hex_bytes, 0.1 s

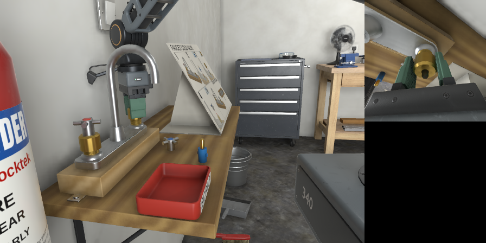R -128 144 657, -1 100 0, -44 0 90, 37. Base. Camera 240, -1 26 97, 100 4 0

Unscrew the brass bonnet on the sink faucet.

8008008008047FD713718800800800
